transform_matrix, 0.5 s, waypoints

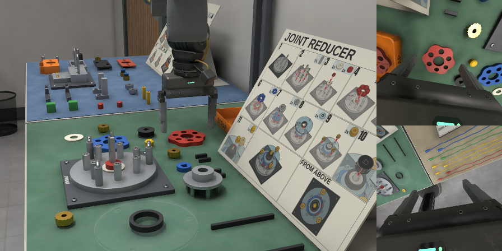R 517 -350 370, 0 0 -100, 0 -100 0, 110. L 630 331 41, 0 0 -100, -99 -14 0, 103. Base. Camera 481 -652 398, 14 93 -34, 99 -15 1
right matrix: 1.000 0.000 -0.001 0.517 0.000 -1.000 0.000 -0.350 -0.001 0.000 -1.000 0.370; gripper: 0.110
left matrix: 0.138 -0.990 0.000 0.630 -0.990 -0.138 0.002 0.331 -0.002 -0.001 -1.000 0.041; gripper: 0.103
base: 0.000 0.000 0.000

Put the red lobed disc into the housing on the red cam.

right matrix: 1.000 0.000 -0.002 0.517 0.000 -1.000 0.001 -0.350 -0.002 -0.001 -1.000 0.370
left matrix: 0.140 -0.990 -0.005 0.630 -0.990 -0.140 -0.004 0.329 0.003 0.005 -1.000 0.018
